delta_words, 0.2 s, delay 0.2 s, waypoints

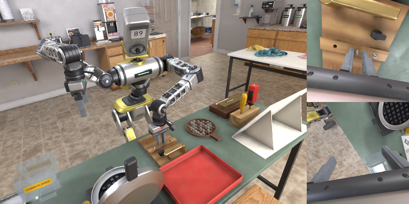R -302 336 631, 0 100 0, 27 0 -96, 110. L -6 629 729, 0 100 0, -85 0 -53, 20. Base. Camera 671, -4 47 88, 100 8 0

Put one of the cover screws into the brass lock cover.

R right 0 ccw 1 L down 5 away 1 ccw 1 B500500500
